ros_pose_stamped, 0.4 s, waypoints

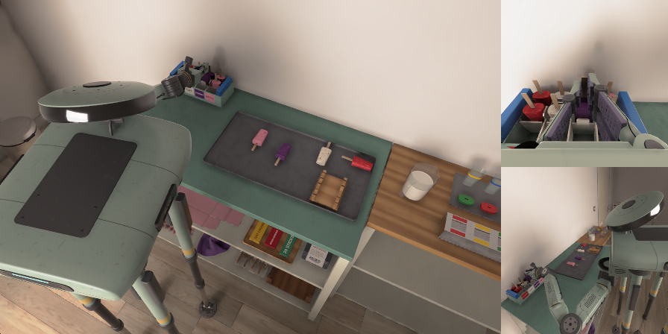R 853 11 150, 94 -21 -27, -22 -98 0, 9. Base. Camera -385 -463 1124, 60 12 -79, 22 -98 2
pose: {position: {x: 0.8530, y: 0.0109, z: 0.1497}, orientation: {x: 0.792, y: -0.087, z: 0.600, w: 0.066}}
gripper: {position: 0.0090}
base: {forward: 0.0000, left: 0.0000, turn_left: 0.000}

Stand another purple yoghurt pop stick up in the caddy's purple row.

pose: {position: {x: 0.8531, y: 0.0109, z: 0.1157}, orientation: {x: 0.793, y: -0.087, z: 0.600, w: 0.065}}
gripper: {position: 0.0065}
base: {forward: 0.0000, left: -0.0001, turn_left: 0.000}
